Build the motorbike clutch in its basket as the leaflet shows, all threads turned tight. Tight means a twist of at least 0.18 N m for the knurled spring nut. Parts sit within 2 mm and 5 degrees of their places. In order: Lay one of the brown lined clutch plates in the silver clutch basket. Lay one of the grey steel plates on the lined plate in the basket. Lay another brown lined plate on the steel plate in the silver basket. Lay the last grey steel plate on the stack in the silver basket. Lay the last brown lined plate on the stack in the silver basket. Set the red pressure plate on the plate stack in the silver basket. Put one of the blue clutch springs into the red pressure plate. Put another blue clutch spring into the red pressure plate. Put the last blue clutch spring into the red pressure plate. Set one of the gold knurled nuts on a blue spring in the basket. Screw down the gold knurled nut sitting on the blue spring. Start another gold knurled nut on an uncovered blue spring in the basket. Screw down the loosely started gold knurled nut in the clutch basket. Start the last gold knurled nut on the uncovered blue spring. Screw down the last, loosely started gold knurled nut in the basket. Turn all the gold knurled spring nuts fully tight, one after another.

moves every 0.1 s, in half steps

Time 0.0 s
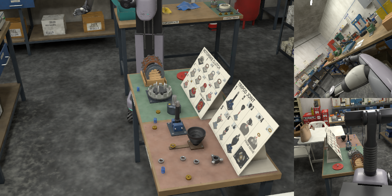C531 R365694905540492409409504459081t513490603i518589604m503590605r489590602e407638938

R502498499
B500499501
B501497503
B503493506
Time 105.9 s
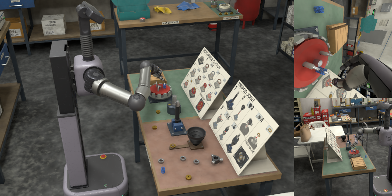C531 R516744721568572512483500599017t513519605i512560605m506536562r492534555e480727622

hold
R463512516500512500500t500499500i500501500
R430526531500522500500e517524541
R402534543500532500500e527534565
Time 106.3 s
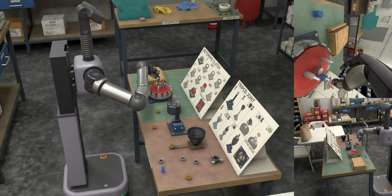C531 R510747724569572507490500599018t513518605i512560605m506536562r492534555e481728625

R394536548501536497500e532540586
R392534548501538497500e535540606
R391536546501538497500e531534627
R391536546501538497500e531510639
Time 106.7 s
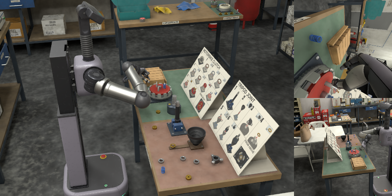C531 R493753731569572493510500599018t513518605i512561605m506536562r492534555e487735640

R389536547501538497500e528478655
R391536546501538497500e517458667
R399536544499536498500e500452668
R428526530499526498500e494464622
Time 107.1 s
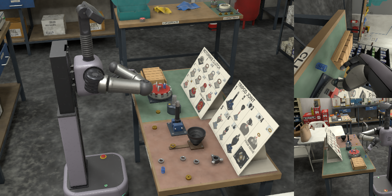C531 R476759738567571479530500595018t513518605i512561605m506536562r492534555e490730666

R459514517e491480570
R483504506e496492527
hold
hold
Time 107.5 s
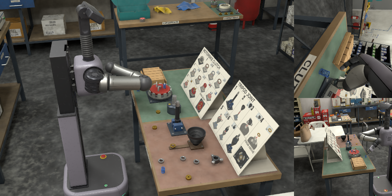C531 R472760739567571476534499594018t513518605i512561605m506536562r492534555e489728675

hold
R505518496e504488492
R512534492e504480488
R516542491e508472485
R516540491e505468490
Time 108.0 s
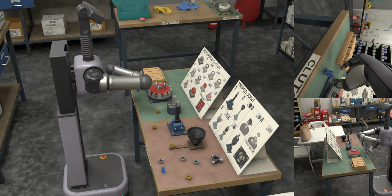C531 R474764738567571476534500594018t513518605i512561605m506536562r492534555e490725674

R515536493e503472495
R513532494e503478495
R510522497499500503500e499490498
Re499496498
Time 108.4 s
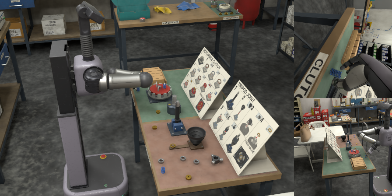C531 R476770737566571476534500594018t513518605i512561605m506536562r492534555e491721673

hold
R500500500500500500500
R498500501
hold
Rt500506500i500495500
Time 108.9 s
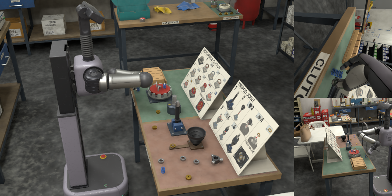C531 R476770737566571476534500594018t513518605i512561605m506536562r492534555e491721672

R501498502e499486504
Rt500506500i500495500e501480504
Rt500505500i500495500
Rt500505500i501495500
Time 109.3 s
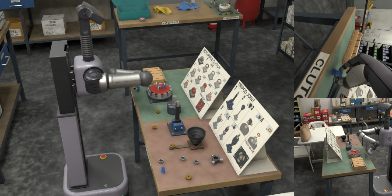C531 R477770737566571476534500594008t513525605i513554606m506536562r492534555e491719673

Rt500506500i501495500
Rt500502499i500498499
Rt501506498i501494498m499500499r500500499
R500500500m500500497r500500497
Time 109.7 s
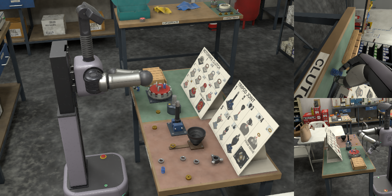C531 R477770737566571476534500594006t513527605i513553605m505536561r492534555e491719673

Rt501507498i501493499
Rm500500497
Rm500500497r500500498
Rr500500498
R500500500
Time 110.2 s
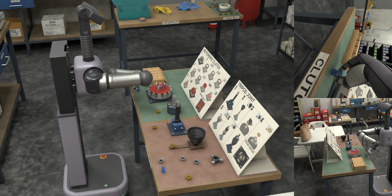C531 R477770737566571476534500594005t513527605i513553606m506537558r492534552e491719673

hold
Ri501494498m500501499r500501499
hold
hold
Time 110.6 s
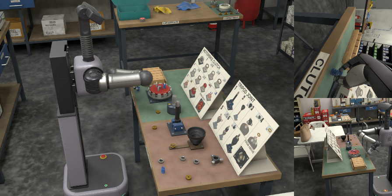C531 R477770737566571476534500594005t513527605i513553606m506537556r492534550e491719673

R500482500
R502460499e498450501
R506434498500502500500e494412500
R511416496500504500500e491388490
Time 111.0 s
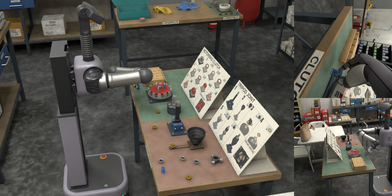C531 R477765737566571476535500594006t513527605i513553606m506538556r492535550e490713673

R519404494500504500500e486386475
R532398489500506500500e486406456
R549410484500506500500e490436438
R567428478500506500500e495464426
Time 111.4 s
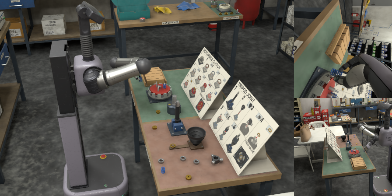C531 R481752736565571474537500593006t513527605i513553606m506538556r492535550e489697667

R587454471500508500500e500486416
R602474464
R613490461500508500500
R612496461
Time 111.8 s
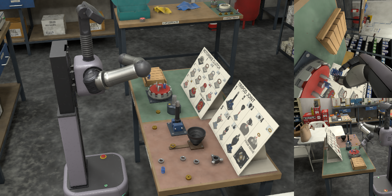C531 R495744731564571472540500592006t513527605i513553606m506538556r492535550e488695653

R581498471499504498500
hold
R515500495
hold
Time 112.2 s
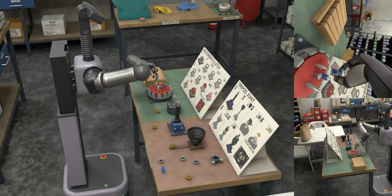C531 R508744726564571470542500591006t513527605i513553606m506538556r492535550e487696647

hold
hold
R496510501503500497500
R492520502504500494500e506520506
R492530502
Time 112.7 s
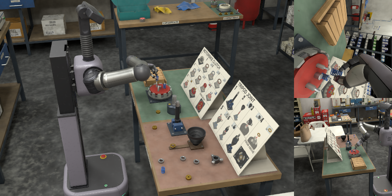C531 R507746726565570471542499591006t513527605i513553606m506538556r492535550e488697647

R494532502
R497536503
R497538503
R499542503
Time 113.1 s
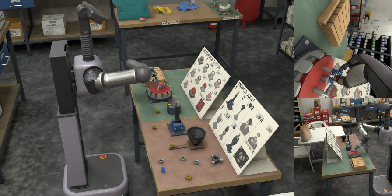C531 R507751727566570471542497591006t513527605i513553606m506538556r492535550e489700648

R498542501
R498530501
R498516501
hold
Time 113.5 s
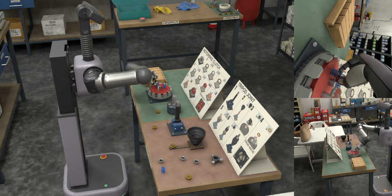C531 R507757727566570471542497591006t513527605i513553606m506538556r492535550e490703649

hold
hold
Rt501503499i500497499
Rt501500500i500499500
Rt500498500i500501500
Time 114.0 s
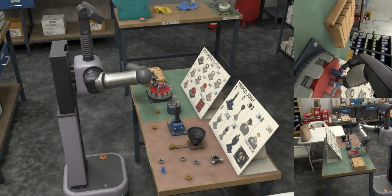C531 R507757727566570471542497591007t513526605i513553606m506538556r492535550e490703649

Rt500497500i500503500
Rt500496500i500504500
Rt500494500i500506500m500500501r500500501
Ri500504500m500499503r500499503
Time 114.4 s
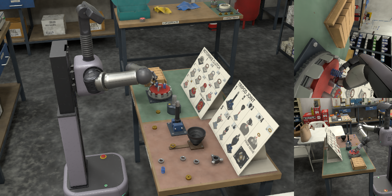C531 R507757727566570471542497591013t513522605i513557606m506538556r492535550e490703649

Rt500497500m500500504r500499504
Rm500500504r500499504
Rm500500504
R496490501
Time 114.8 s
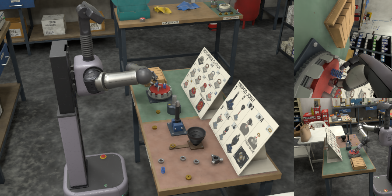C531 R507757727566570471542497591017t513519605i513560606m506537560r492534554e490703649

R492472502
R489448506e494476496
R485426507e491468497
R485430507
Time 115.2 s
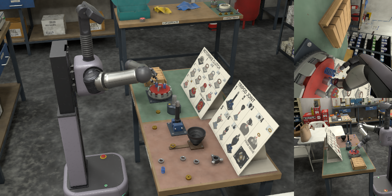C531 R506750727566570471542497591017t513519605i513560606m506537562r492533555e489700649

R489452504
hold
hold
hold
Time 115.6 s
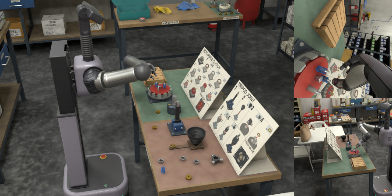C531 R504745727566570471542497591017t513519605i513560606m506537562r492533555e488697649

R499498503
R499492498t500499500i500501500
R499458477499502498500
R500418454499504498500
R500388435e463456419
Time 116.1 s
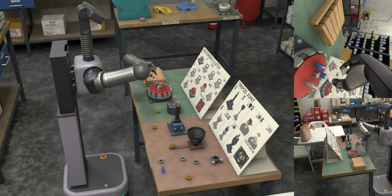C531 R505741726566570471543497590018t513519605i513560606m506537562r492533555e486694645

R499374427500504500500e455458414
R500372424498504501500e451464415
R500372424497506499500e449468420
R501380420
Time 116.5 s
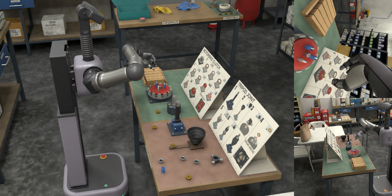C531 R505722714565569469545497589018t513519605i513560606m506537562r492533555e479688631

R499390414499506498500
R500410403
R501428392497506499500
R503452379e435540405
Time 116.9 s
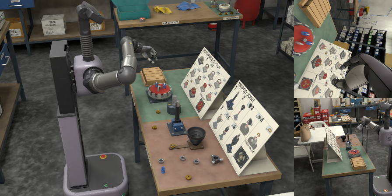C531 R505703697565569467548497588018t513519605i513560606m506537562r492533555e469687617

R501470369497506499500e428558402
R503486360
R501494355498506501500
R501498355498506501500
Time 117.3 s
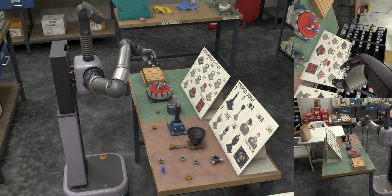C531 R505699674564568465550498587018t513519605i513560606m506537562r492533555e456697602

R501500355
R503500354499506498500
R502500352
R502500352497506499500
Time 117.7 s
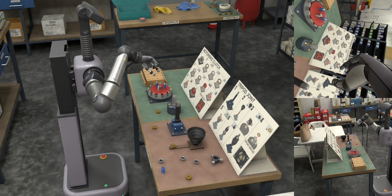C531 R506699650564568463552498585018t513519605i513560606m506537562r492533555e439711592

R502500352
R503500354497506499500
R505500353e437544495
R502500352497506499500
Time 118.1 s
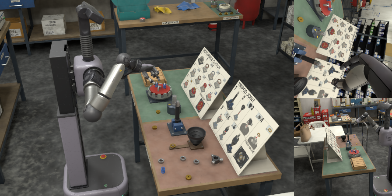C531 R506700625563567461554498584018t513519605i513560606m506537562r492533555e427721590

R502498352
R502498352497506499500
R505500353498506501500
R504506358498506501500
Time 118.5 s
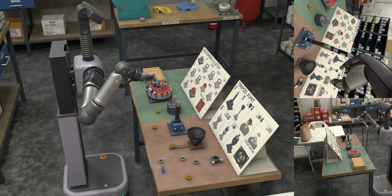C531 R506699601562567459556498583018t513519605i513560606m506537562r492533555e422725590

R503514362498506501500
R503532373497506499500
R502550386497506499500
R502576403497506499500
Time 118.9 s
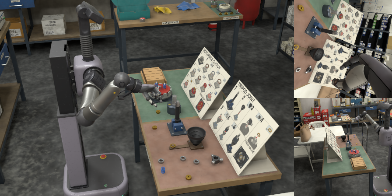C531 R507702581561566457558499581018t513519605i513560606m506537562r492533555e420727590

R502596415
R500614429497506499500
R500626437
R500632441497506499500
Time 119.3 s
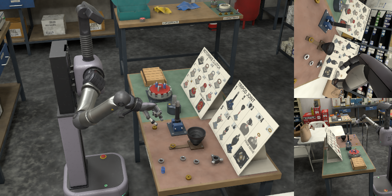C531 R507721566560566455561499579018t513519605i513560606m506537562r492533555e413732592

R500636443
R500636443498506501500
R502638442e490536514
R502636442497506499500e500538513
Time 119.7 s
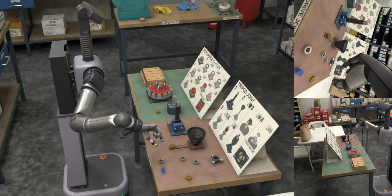C531 R507743556559565452563500578018t513519605i513560606m506537562r492533555e409738594

R502630447
R500594462
R500552481500502500500
hold
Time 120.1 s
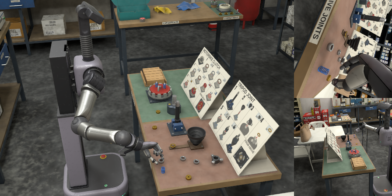C531 R507760549559564451564500577018t513519605i513560606m506537562r492533555e410742595

hold
hold
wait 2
R501496502
R501494504
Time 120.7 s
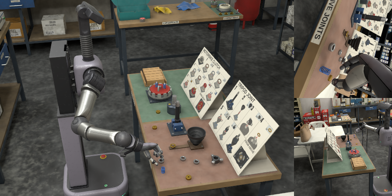C531 R507761548559565451565499576018t513519605i513560606m506537562r492533555e410743595

hold
hold
hold
hold
R508516499
